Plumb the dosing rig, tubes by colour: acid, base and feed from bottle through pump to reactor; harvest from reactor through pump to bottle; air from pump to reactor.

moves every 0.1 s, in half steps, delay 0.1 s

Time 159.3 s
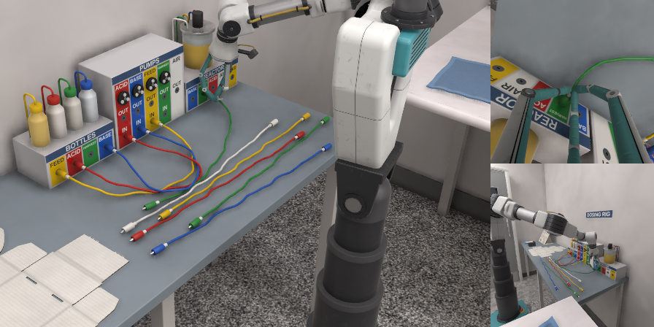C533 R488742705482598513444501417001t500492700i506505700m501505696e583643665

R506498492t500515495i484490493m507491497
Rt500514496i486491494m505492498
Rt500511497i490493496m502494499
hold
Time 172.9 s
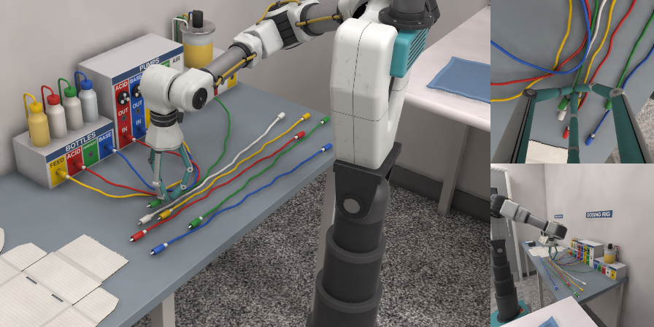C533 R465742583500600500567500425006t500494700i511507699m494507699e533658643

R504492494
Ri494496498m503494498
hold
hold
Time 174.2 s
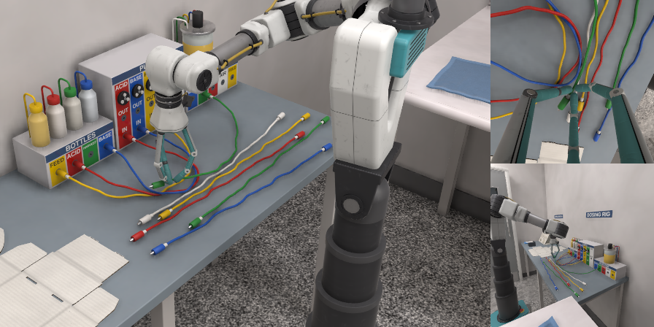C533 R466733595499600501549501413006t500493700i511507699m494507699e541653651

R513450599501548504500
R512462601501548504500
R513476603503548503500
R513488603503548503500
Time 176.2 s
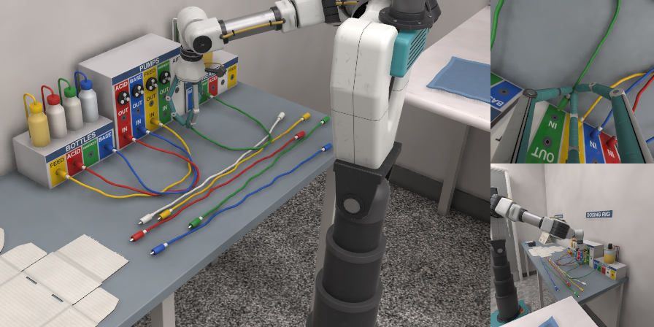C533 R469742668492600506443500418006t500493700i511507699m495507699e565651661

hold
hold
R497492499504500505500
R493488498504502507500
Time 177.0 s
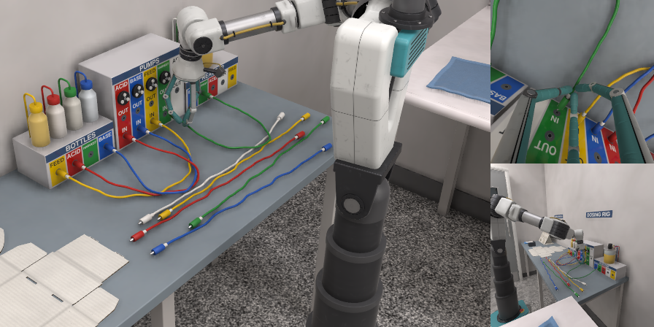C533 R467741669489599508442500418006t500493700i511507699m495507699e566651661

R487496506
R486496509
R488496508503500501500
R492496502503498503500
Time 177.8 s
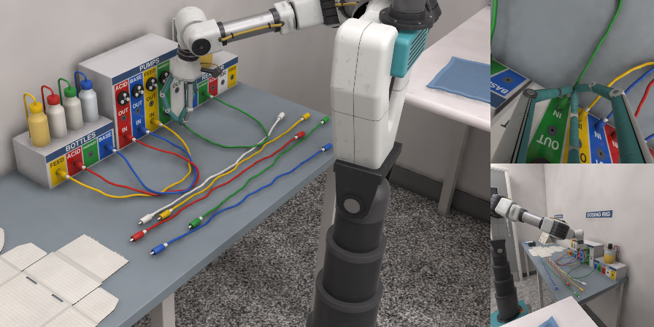C533 R465741671483598513444501417004t500494700i510506699m497507698e567652661

R500494500511496513500t500512495i488493495m507491496
R497494499507498508500t500513495i487492495m508490496
hold
hold
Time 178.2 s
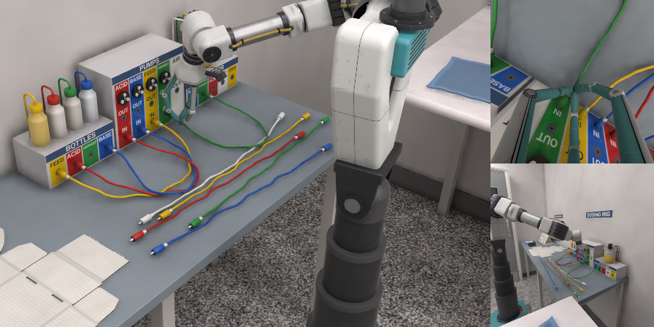C533 R465741671479596516445502417003t500494700i510506699m498507697e570652661

hold
R501494497
R508494493
R511496490497502497500
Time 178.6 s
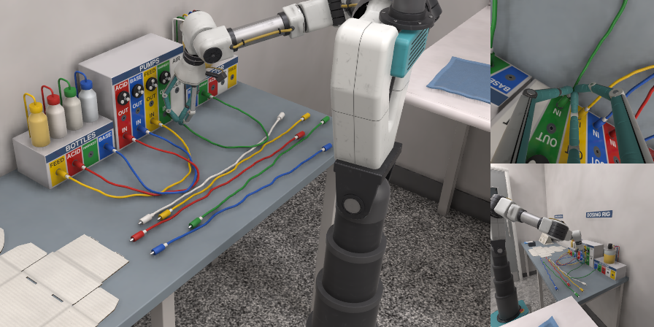C533 R465740671478596517445502417002t500494700i509505699m498507697e571652661

R515496489493502492500e492488502
R513498489487504485500t500510496i493495497m503493498
R508496491486504482500t500507498i496497499m500495500
R504498494489504485500
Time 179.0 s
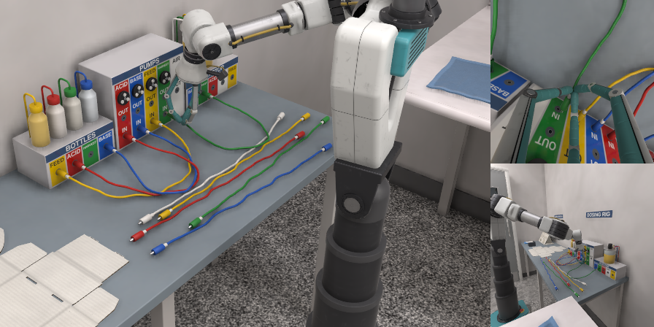C533 R468741669486599510443501418003t500494700i509506699m498507698e568650661

R503498495
hold
Rt500508497i495497498
hold
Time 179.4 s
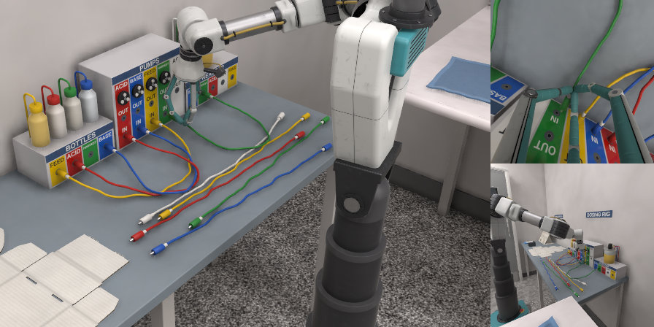C533 R468741669489599509442501418003t500494700i509506699m498507698e566650661

hold
hold
R496504501497506499500
R494508506494510496500
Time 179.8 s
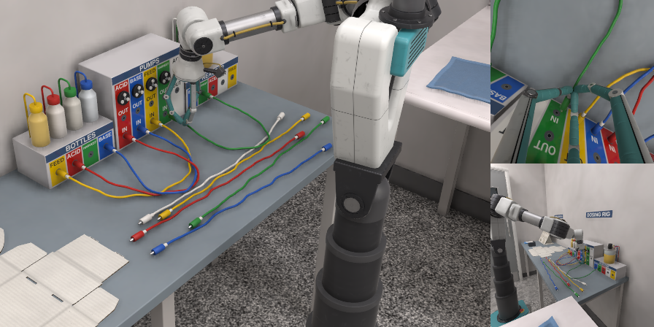C533 R468741669489599509442501419002t500494700i508506699m497507698e566650661

R490508508494510496500
R490504508
R489500506
R492498507500502500500
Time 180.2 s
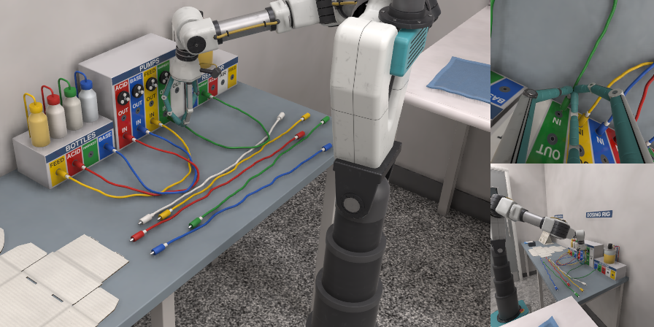C533 R466743671492599506438500421002t500494700i508506699m497507698e562651660

R488496508
R488496508
R487494506501498504500
R489492506504498505500t500508497i495496498m501494498
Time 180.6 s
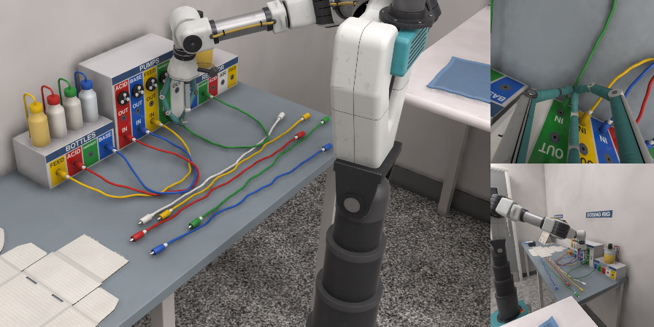C533 R464742672491599506438499421000t500497699i507505698m497506698e560651659

R496494499507494508500t500508498i494496498m504493498
R501492496513492513500t500509497i492495497m506493497
R503492491516488518500t500510496i491495496m507492496
R505492490519488519500t500511496i489494496m509491496
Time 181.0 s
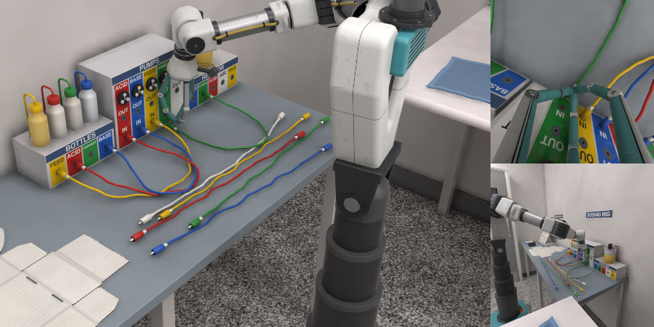C533 R463742672483598513442501419000t500498699i507504698m497506698e564651660

R503492491514490517500t500511495i489493495m509490495
Rt500508497i493496497m505493497
R501496496t500504499i498499500m500496500
hold
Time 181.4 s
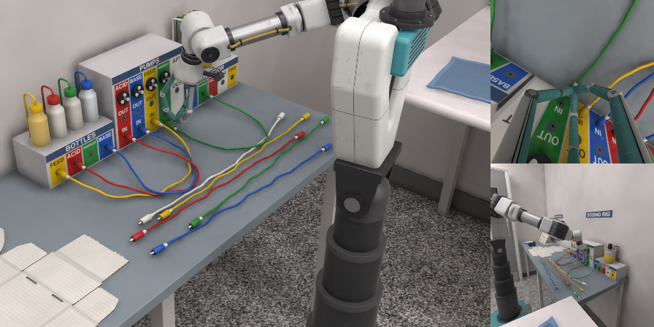C533 R463741672477596516445501417000t500497699i507504698m497506698e569652661

Rt500504498i498499499
Rt500504498i497498499
hold
R503496497m501496499
R509490489499500496500t500499499i500500499m498498499
R520480479495500491500t500489500i506503500m491502500
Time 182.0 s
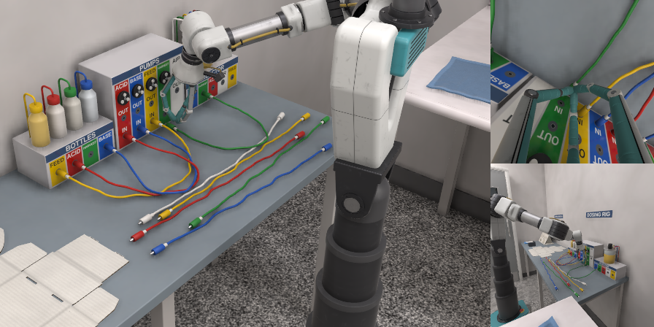C533 R464741671478596516445501417001t500495699i508504698m495505698e570651661

R538470460489500485500t500483500i510506501m486505501
R552464445484498478500
R562474433481498475500
R566490430481498473500t500499500
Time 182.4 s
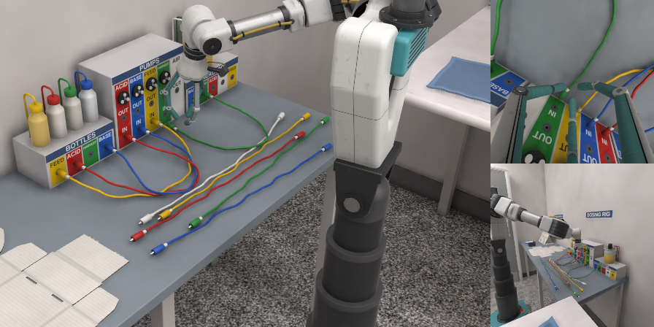C533 R473736662490599508446501416028t500479699i517510700m482511699e571649662

R556504440482498476500
R540510455486498482500
R524510475
hold
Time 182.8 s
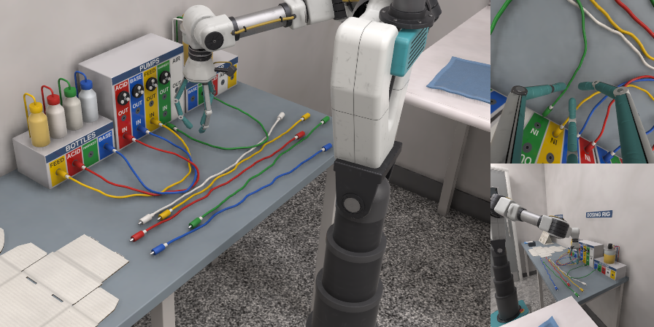C533 R480738655499600500446500416028t500480699i517510700m482511699e571649662

R504500494
hold
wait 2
R492506502500506500500
R484516509500512500500
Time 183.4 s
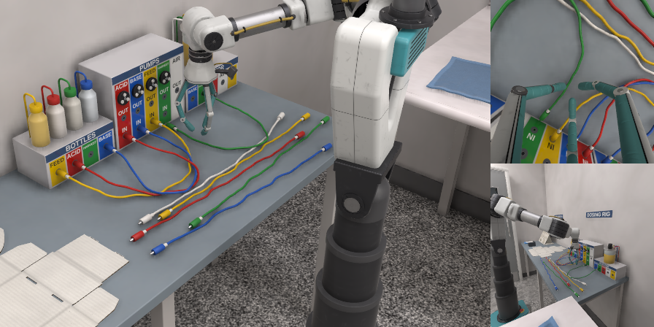C533 R480738655499600500446499416028t500480699i517510700m482511699e570649662

R471530516502518499500e470512491
R466538519501522497500
R470542518501518497500
R480538511500512500500
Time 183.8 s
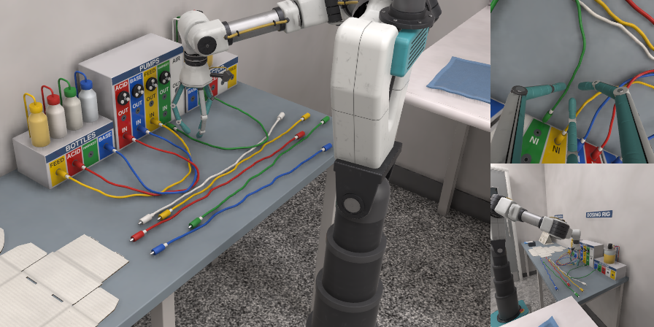C533 R475745658501600500437500422028t500480699i517510700m482511699e564651660

R491530505
R498520501t500502500i497499500m502498500
R501512497t500504500i495497500m504497500
R501508497t500504500
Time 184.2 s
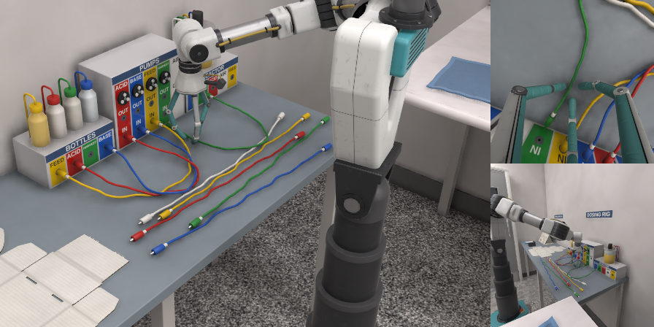C533 R474749659500600500435500424023t500482699i515509699m484509699e563653659

Rt500504500i496497500m504498500
Rt500504500i496498500m504498500
Rt500504500i496498500m504498500
Rt500504500i496498500m504498500
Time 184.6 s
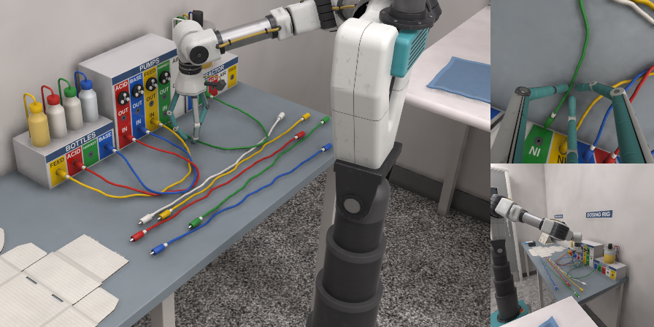C533 R473749659500600500435500424013t500487699i511506699m488507699e563654659

Rt500504500i496498500m504498500
Rt500504500
Rt500504500i497498500m503498500
Rt500505500i496498500m504498500
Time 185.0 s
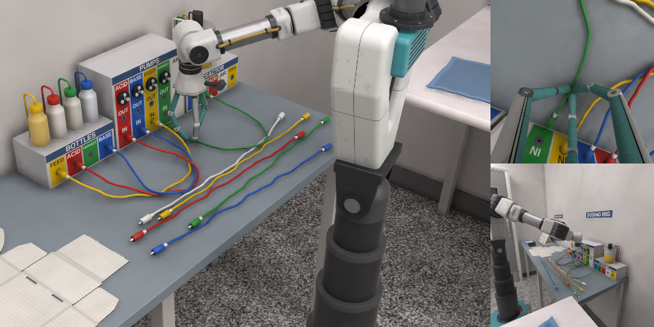C533 R474749659500600500435500424007t500490700i508504699m491506699e563654659

Rm504497500
Rt500506500i495497500m505497500
Rt500507499
Rt500502499i494496499m506496499
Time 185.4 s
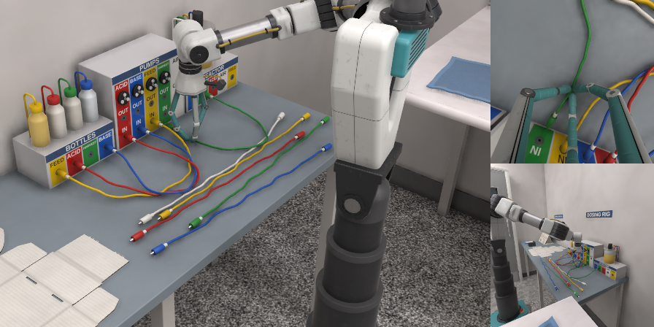C533 R474749659500600500435500424006t500491701i507504701m491506701e563653659

R506508494i493496499m503498499
R515508489t500504499i497498499
R530506482t500509497i492496496m509496496
R544506473t500513495i488493494m514492494
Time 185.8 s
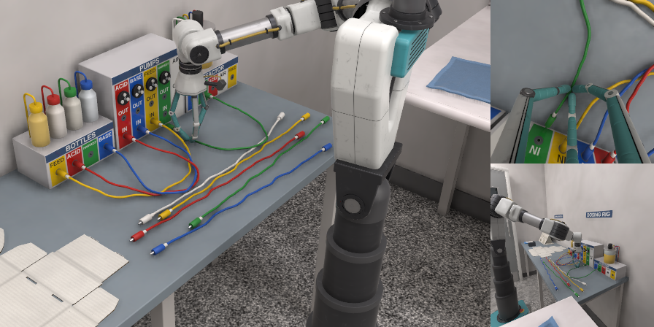C533 R475749658500600500435500424005t500491700i506504700m491505700e564653660

R554506466t500515495i484490493m517490493
R557504462t500514495
R554504466
R547504470
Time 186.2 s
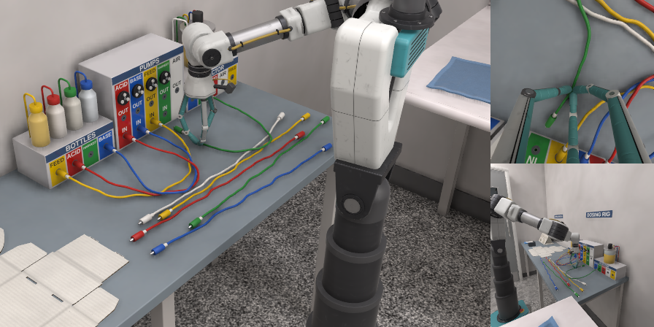C533 R483749654499600500435500424002t500492700i505505700m495505699e572653661

R532500477t500511496i487491494m511491495
R522496484t500502498i497497497m501497498
R511494490t500491499i508503499m490502500
Rt500488500i512506500m486505501
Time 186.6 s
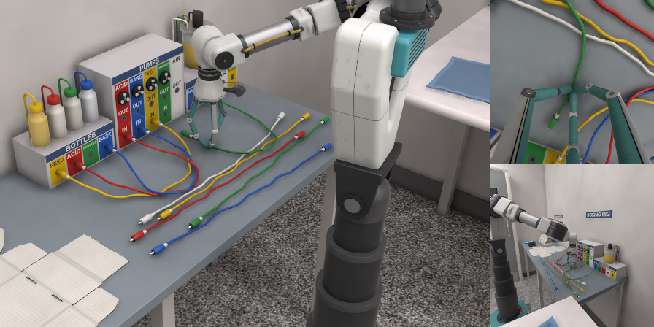C533 R487749651500600500435500424002t500491699i505504699m496505698e575652662

Rt500488500i513507501m485506501
Rt500495501i507504501m494503501
R501494497t500498500i503502500m497502500
Rt500499500
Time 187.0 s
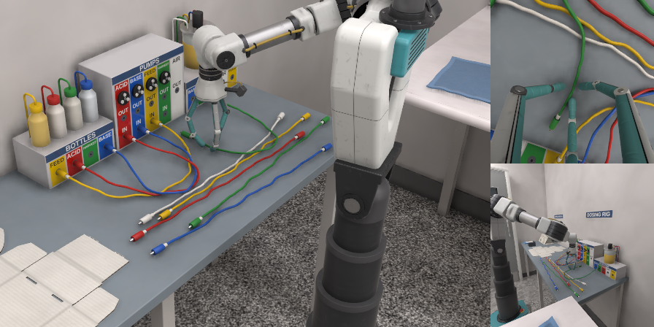C533 R487748651500600500435500424030t500479700i518511699m481511700e575652662

R501494497i501500500
R499494498
hold
hold
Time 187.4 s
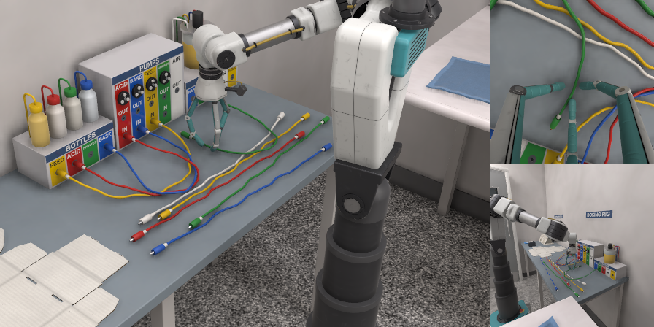C533 R487748651500600500435500424032t500478699i519511699m480511700e575652662

R501498497
hold
R499498498
R489494504
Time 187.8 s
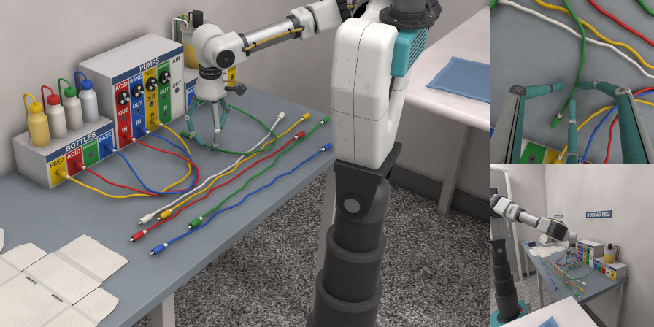C533 R487748651500600500435500424032t500478699i519511699m480511700e575652662

R478486511
R475466514
R480452511
R489456506
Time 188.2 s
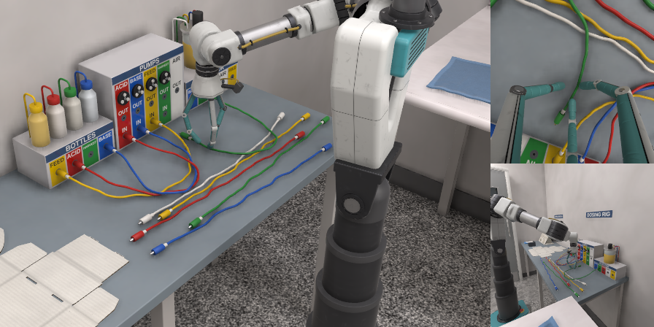C533 R484745653500600500435500424032t500478699i519511699m480511700e573651662

R496472499
R499488498
hold
hold
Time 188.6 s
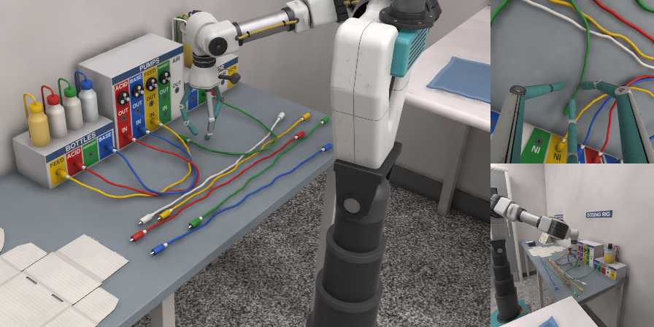C533 R483741654500600500435500424032t500478699i519511699m480511700e573650662

hold
hold
R501496497
R506492494
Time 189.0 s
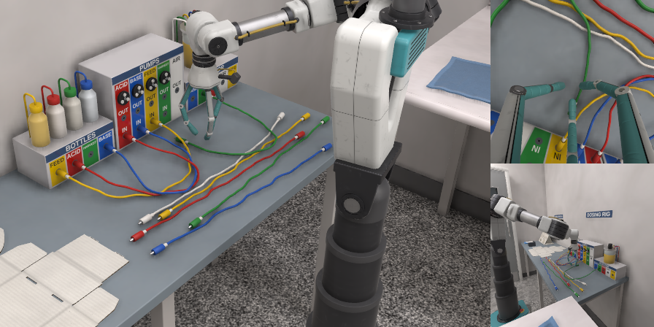C533 R483741654500600500435500424032t500478699i519511699m480511700e573650662

R514486491500498500500t500502500i499499500m502499500
R530484482502494499500t500504499i495497499m505497499
R542484474502488499500t500502500i499499500m502499500e537482509
R547492470500488500500t500503499i496498499m504497499e539482508
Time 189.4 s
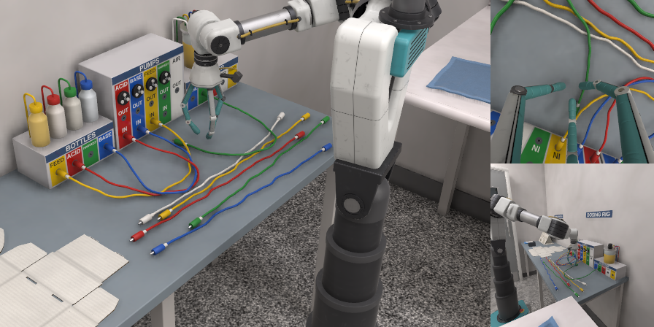C533 R485739652500600500437500423026t500480699i516509699m483510699e576649663

R542496474500490500500t500499501i502501501m499501501
R528500482500494500500m499501500
hold
hold
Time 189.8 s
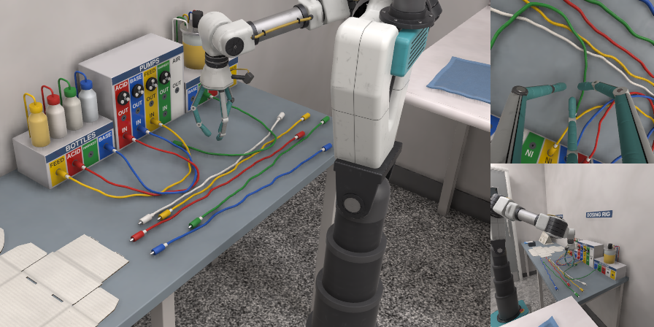C533 R492739649500600501441500419027t500480700i517510700m483510699e580647664

hold
hold
hold
R501498497
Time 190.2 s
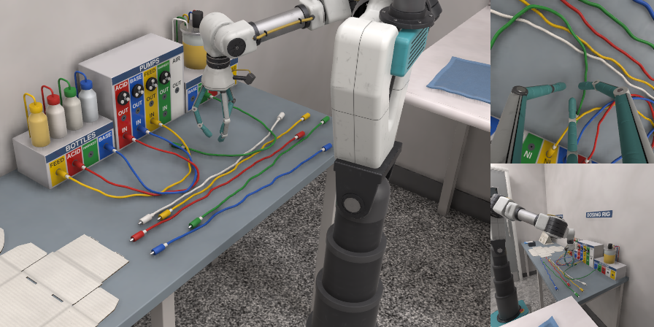C533 R492739648500600500441500419028t500479700i518510700m483510699e580647664

hold
hold
hold
hold
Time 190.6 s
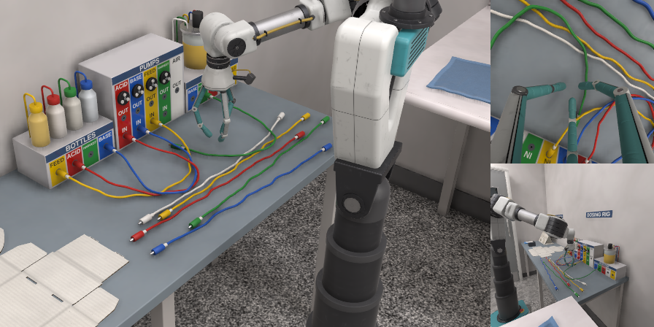C533 R492739648500600500441500419028t500479700i518510700m483510699e580647664

hold
R500496494500494500500
R498498488500488500500
R496498480500478500500
